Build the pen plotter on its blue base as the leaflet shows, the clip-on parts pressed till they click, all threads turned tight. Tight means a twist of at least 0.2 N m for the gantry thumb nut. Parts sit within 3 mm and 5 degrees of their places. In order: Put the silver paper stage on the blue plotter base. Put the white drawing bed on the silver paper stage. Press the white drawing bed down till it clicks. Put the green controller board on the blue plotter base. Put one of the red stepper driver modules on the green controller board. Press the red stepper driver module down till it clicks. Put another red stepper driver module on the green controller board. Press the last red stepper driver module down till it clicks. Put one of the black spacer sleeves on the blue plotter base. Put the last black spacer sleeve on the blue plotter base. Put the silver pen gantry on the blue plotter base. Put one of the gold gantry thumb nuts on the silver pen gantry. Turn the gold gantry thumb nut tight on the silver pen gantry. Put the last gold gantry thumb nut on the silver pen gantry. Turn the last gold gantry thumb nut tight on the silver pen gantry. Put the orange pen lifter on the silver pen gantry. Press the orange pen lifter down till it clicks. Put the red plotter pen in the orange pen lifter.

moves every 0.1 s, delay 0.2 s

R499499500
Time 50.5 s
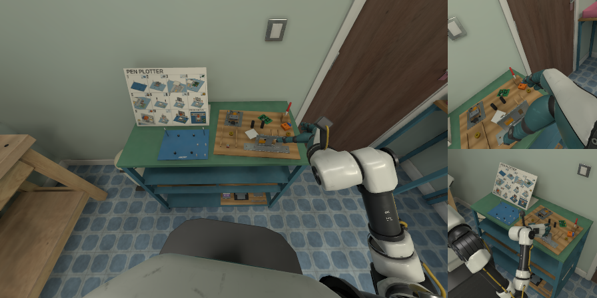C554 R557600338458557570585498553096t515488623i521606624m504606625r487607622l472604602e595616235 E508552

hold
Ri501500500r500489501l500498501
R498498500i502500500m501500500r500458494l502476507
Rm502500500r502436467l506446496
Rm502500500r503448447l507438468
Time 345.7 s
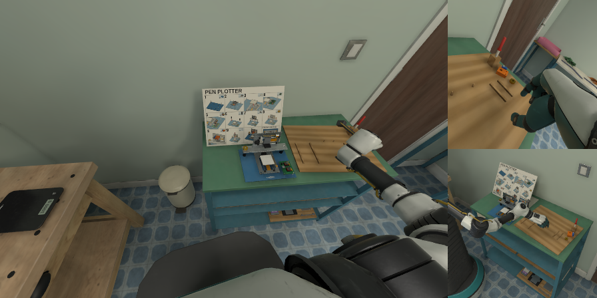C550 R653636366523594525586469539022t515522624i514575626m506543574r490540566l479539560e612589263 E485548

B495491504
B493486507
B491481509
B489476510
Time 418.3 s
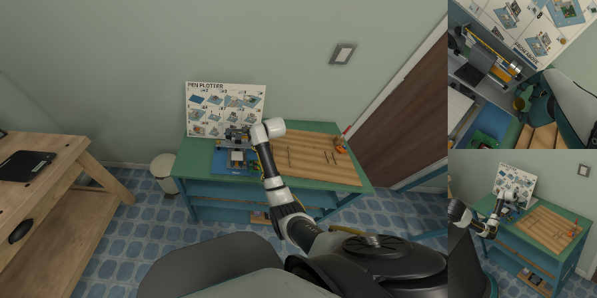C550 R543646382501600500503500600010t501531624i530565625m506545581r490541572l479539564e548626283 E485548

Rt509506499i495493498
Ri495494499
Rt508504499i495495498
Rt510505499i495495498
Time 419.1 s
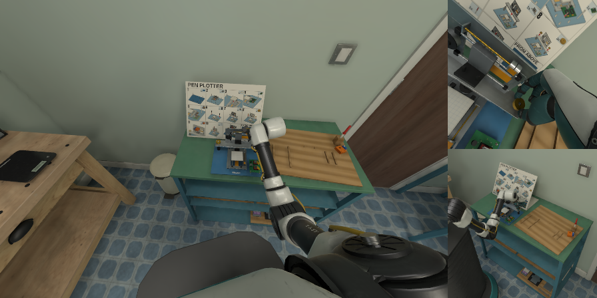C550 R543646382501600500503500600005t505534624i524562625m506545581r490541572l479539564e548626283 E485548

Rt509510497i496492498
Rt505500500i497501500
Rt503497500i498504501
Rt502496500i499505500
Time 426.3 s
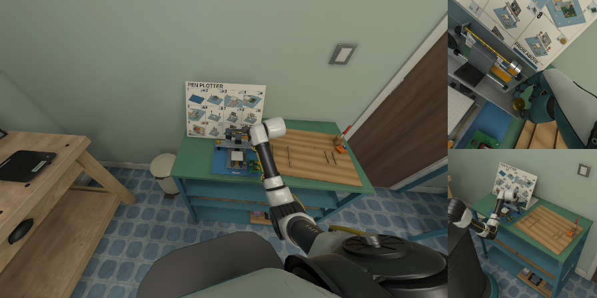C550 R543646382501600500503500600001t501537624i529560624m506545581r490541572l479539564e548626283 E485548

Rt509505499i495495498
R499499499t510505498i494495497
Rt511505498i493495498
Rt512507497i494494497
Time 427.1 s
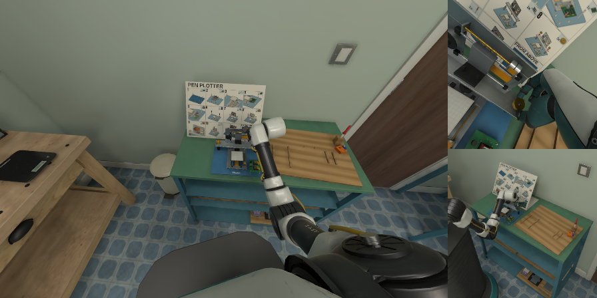C550 R543646382501600500503500600009t510531624i519564625m506545581r490541572l479539564e548626283 E485548

Rt503496500i499505500
Rt502496500i500505500
Rt496498500i504504500
Rt489501500i511500500
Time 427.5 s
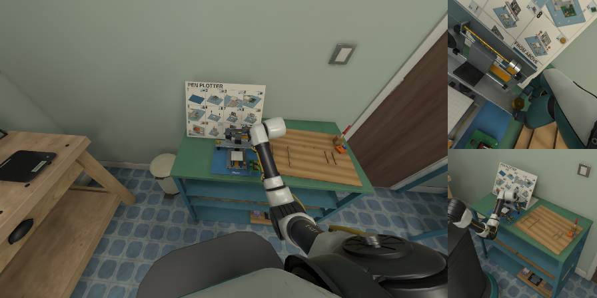C550 R543646382501600500503500600012t515529624i515566625m506546581r490541572l479539564e548626283 E485548

Rt484506500i515495500
Rt486508500i513493500
Rt494509499i505492499
Rt503510499i497491498
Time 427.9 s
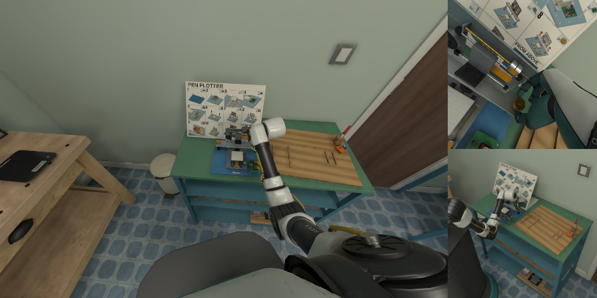C550 R543646382501600500503500600014t506528625i525568625m506545581r490541572l479539564e548626283 E485548

Rt509511499i494489498
Rt509506500i495493499
Rt509505499
Rt509505499i495494498
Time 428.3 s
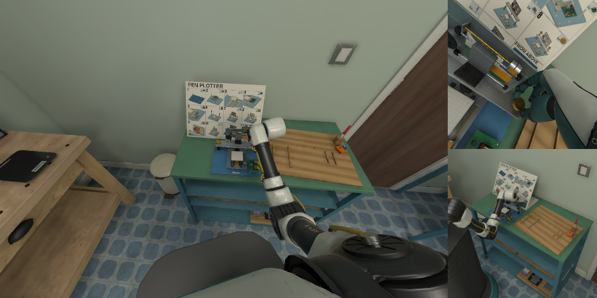C550 R543646382501600500503500600000t501537624i529560625m506545581r490541572l479539564e548626283 E485548

Rt510505498i495494497
Rt511506498i494494497
Rt511506498i493494497
Rt511507497i493493497
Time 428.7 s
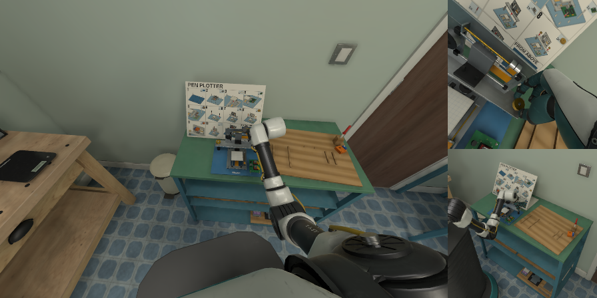C550 R543646382501600500503500600004t504535624i526561625m506545581r490541572l479539564e548626283 E485548

Rt510509497i494492497
Rt509510497
Rt505500500i498501500
Rt503497500i499504500
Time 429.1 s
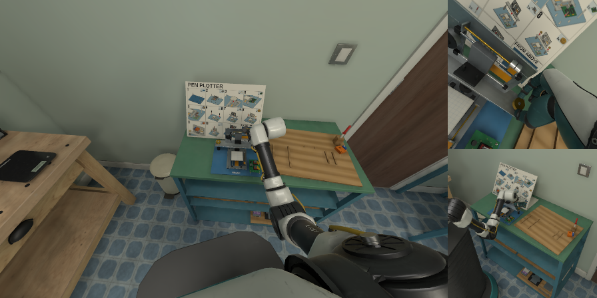C550 R543646382501600500503500600009t512531624i517564625m506545581r490541572l479539564e548626283 E485548

Rt502496500i499506500
Rt498497500i502504500
Rt491499500i508502500
Rt485504500i513497500
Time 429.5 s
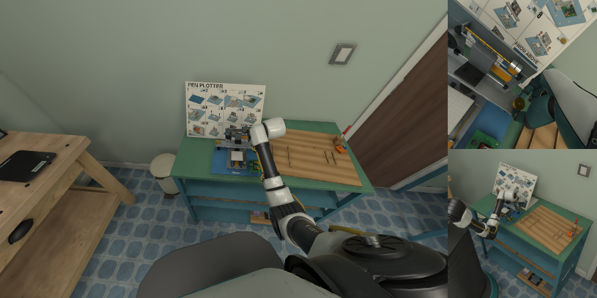C550 R543646382501600500503500600013t516528624i515567625m506546581r490541572l479539564e548626283 E485548

Rt484507500i514493500
Rt491508500i508492500
Rt500509499i501491499
Rt507511499i495490498
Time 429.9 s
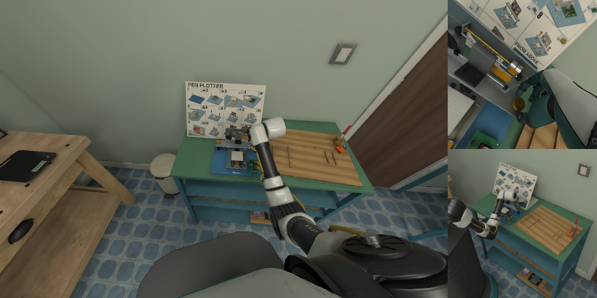C550 R543646382501600500503500600012t503530625i528567625m506545581r490541572l479539564e548626283 E485548

Rt508510498i494490497
Rt509505499i496494498
Ri496495498
Rt509504499i495495498
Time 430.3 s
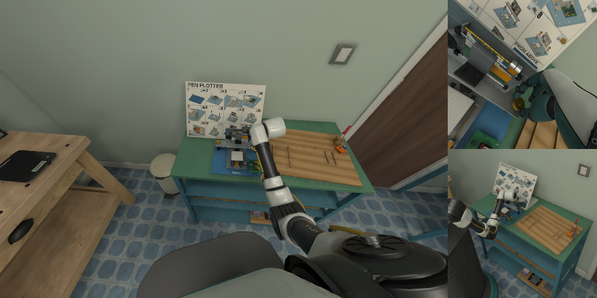C550 R543646382501600500503500600000t502538624i528559625m506545581r490541572l479539564e548626283 E485548

Rt510505499i494495498
Rt511506498i494495498
Rt511507497i494494497
Rt511508497i494493497
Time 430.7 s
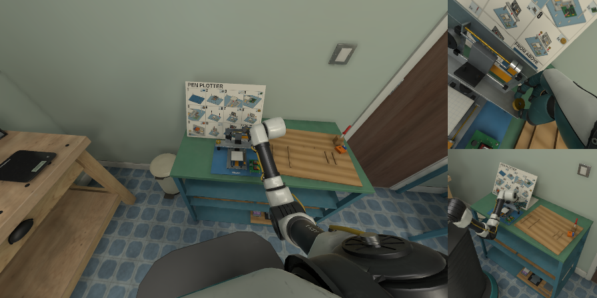C550 R543646382501600500503500600004t505534624i525561625m506545581r490541572l479539564e548626283 E485548

Rt510509497
Ri498492498
Rt504499499i498503500
Rt503496499i498506500
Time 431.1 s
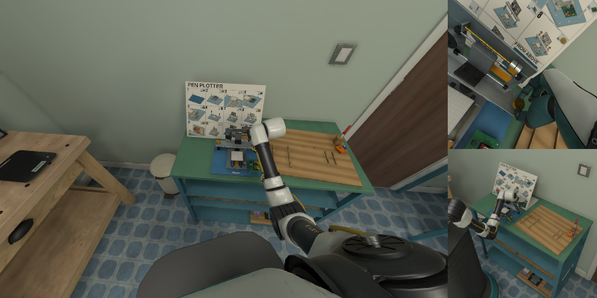C550 R543646382501600500503500600009t513531624i517564625m506545581r490541572l479539564e548626283 E485548

Rt501496500i500506500
Rt494498500i505503500
Rt487502500i512499500
Rt484507500i515494500
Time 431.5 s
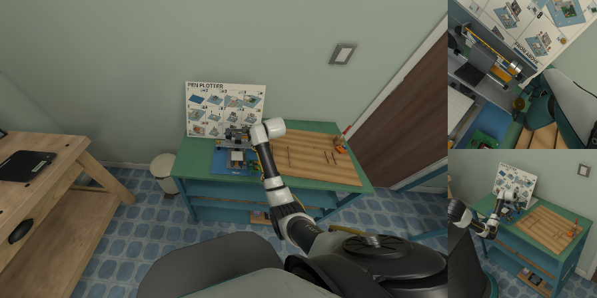C550 R543646382501600500503500600015t516528624i515568625m506546581r490541572l479539564e548626283 E485548

Rt488508500i511492500
Rt497509500i504492499
Rt505510499i497490498
Rt508511499i494490498
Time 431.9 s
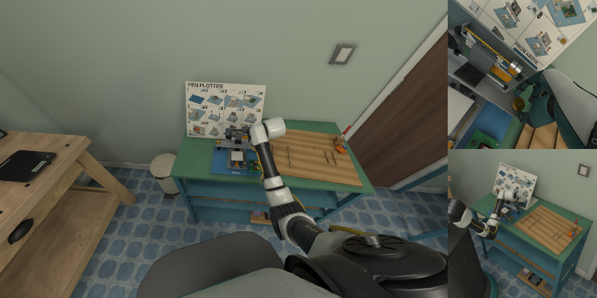C550 R543646382501600500503500600009t501532624i530565625m506545581r490541572l479539564e548626283 E485548

Rt509506500i495493499
hold
Rt509505499i496495498
Rt510505498i495495497
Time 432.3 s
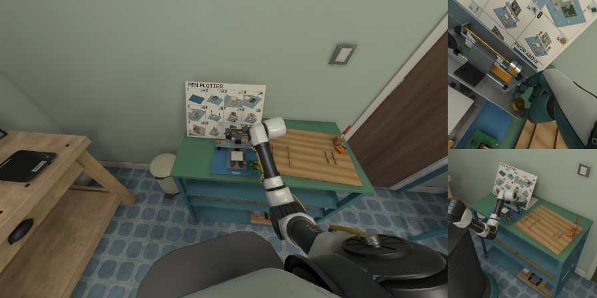C550 R543646382501600500503500600000t502537624i528559625m506545581r490541572l479539564e548626283 E485548

Rt511505498i493495497
Rt512506497i493495497
Rt511508497i493494497
Rt511510497i495493498
